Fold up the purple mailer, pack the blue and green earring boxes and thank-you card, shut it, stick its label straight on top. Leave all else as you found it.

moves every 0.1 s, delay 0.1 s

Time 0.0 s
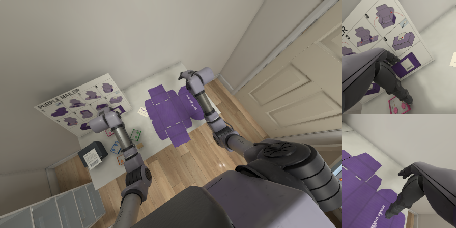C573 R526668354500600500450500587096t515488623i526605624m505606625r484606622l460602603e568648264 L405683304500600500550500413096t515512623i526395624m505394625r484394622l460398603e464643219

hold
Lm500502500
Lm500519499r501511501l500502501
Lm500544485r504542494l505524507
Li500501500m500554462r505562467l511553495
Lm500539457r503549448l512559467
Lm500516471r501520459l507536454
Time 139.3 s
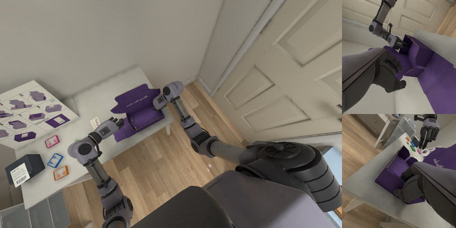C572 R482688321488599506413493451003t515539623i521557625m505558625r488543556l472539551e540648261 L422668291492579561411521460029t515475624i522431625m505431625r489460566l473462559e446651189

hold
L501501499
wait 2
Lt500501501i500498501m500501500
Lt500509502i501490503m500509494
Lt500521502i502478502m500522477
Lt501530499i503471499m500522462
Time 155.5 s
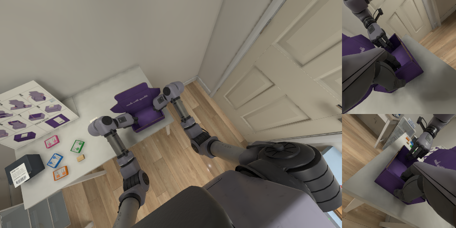C572 R483688321488599506413493451003t515539623i521557625m505557625r488543556l472540551e540648260 L438687294500599511413505451024t515472624i522433626m505433625r489460566l473463560e463647216

hold
hold
L500501499i500503500
Lt500496500i500501500
L498502498t500495500i500499500m500501500
L497503498500501501500t500495500i500499500
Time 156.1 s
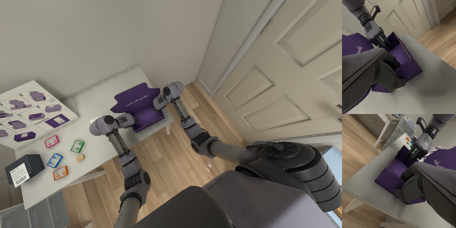C572 R483688321488599506413493451003t515539623i521557625m505557625r488543556l472540551e540648260 L438687294498599511413503451022t515470624i522434626m505434626r489460566l473463560e464647217

L498503498t500495500
L498503498t500495500
L498503497t501494498i500505499m500505498
L498502497500500499500t502481492i499513496m500512495r500500498l500500498
L498501497501500497500t504469485i498520494m500519492r500500497
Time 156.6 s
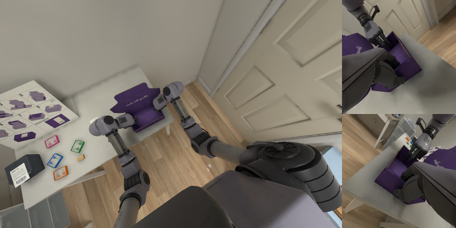C572 R483688321488599506413493451003t515539623i521557625m505557625r488543556l472540551e540648260 L438688294498599511412503452018t515465624i522432626m505432625r489460566l473463560e464647217

L497500497502500496500t505466483i498520493m500520492r500500497l500500497
L497498498503500495500r500500497
L497498498503500494500t505468484r500500497l500500498
L498499498503500493500r500500497l500500498
L498499498503500493500r500499497l500500498
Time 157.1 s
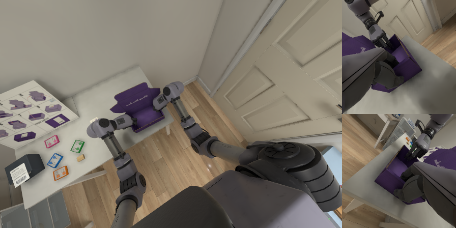C572 R482688321488599506413492451003t515539623i521557625m505557625r488543556l472540551e540648260 L437687293506599515413513452012t514463623i522435625m505436625r489460561l473463556e460648214

L498499499504500494500
L498499499503500495500t505469484i499515495m500515493r500499497l500499498
L499499499502500496500
L499499500501499497500
L499499500501499498500m500515492r500500498l500499498
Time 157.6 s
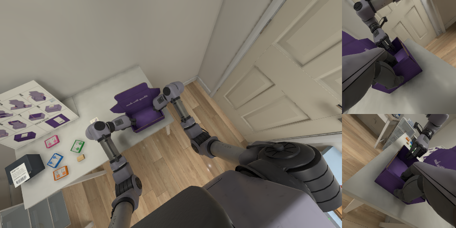C572 R482688321488599506413492451003t515539623i521557625m505557625r488543556l472540551e540648260 L437687293514597519414521454010t514462623i522437625m505437625r488457558l473462553e455648211

hold
L500499499
hold
L501501500498500502500t503484494i499507498m500508497r500500499
Rt505531484 L501504501495500507500t500501500i500500501m500500501r500500501
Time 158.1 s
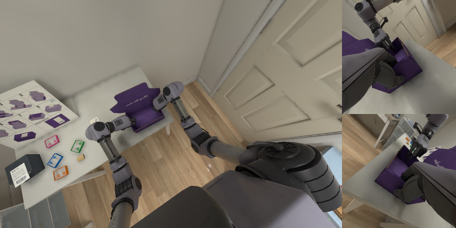C572 R482688321488599506413492451003t515539623i521557625m505557625r488543556l472540551e540648260 L437687293514597520414522454009t514462623i522438625m505438625r488457557l472461551e455648211

L502506501495499509500i500499500m500499500r500500501
L503507500496499507500r500500501
L502508499496500505500
L502509498t500499500
L501509498498500501500
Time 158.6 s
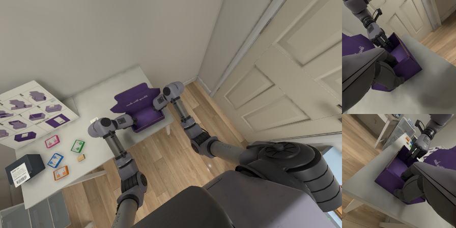C572 R482689321488599506413492451003t515539623i521557625m505557625r488543556l472540551e540648260 L437688294502599514412508452014t515465623i522436625m505436625r488456556l472461551e461648215

hold
Lt500498499r500500503
L501508497497500500500
Lt500497499
Lr500501504
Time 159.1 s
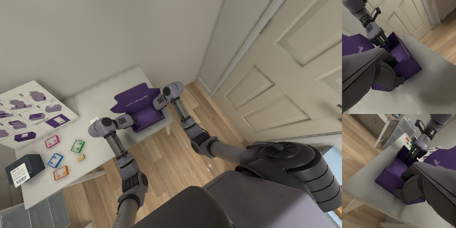C572 R482688321488599506413492451003t515539623i521557625m505557625r488543556l472540551e540648260 L437688294500599514412507452014t515465623i522436625m505436625r488456556l472461551e462648215

Lt499497499
Lt501491497i500505499m500506498r501503510l500501507
L501506497t503478491i499512496m500512495r500503507l500501505
L501505497498500498500t505468484i499517494m500517492r500501503l500500501
L501502497r500499499
L501500497500500496500t505468484i499516494m500516492r500499498
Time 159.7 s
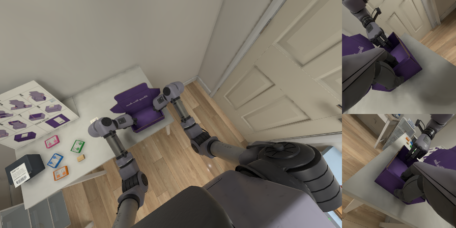C572 R482688321488599506413492451003t515539623i521557625m505558625r488543556l472540551e540648260 L437688294501599514412507452010t514463623i522438625m505438625r488458559l473462555e462648215

L500499497501500494500r500499498l500499498
L499498498502500493500t505468483m500514493
L498498499503500493500r500500499l500499498
L498498499503499493500
L499499499502499494500
